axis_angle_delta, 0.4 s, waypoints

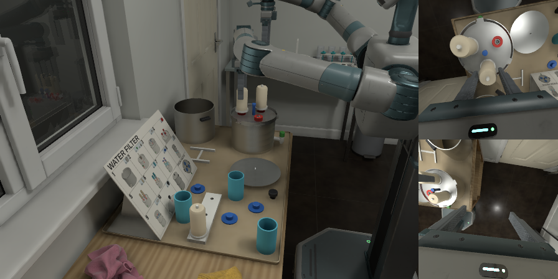R 525 -471 404, 0 0 -100, 0 -100 0, 128. L 589 -176 256, 0 0 -100, 1 100 0, 60. Base. Camera 362 1202 790, 24 -84 -48, -97 -25 -3

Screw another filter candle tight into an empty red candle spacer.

right position: 0.0 0.0 0.0
left position: 0.0 0.0 0.0; rotation: 0.03 0.01 1.00 4.0; gripper: 4.3
base: 0.0 0.0 0.0
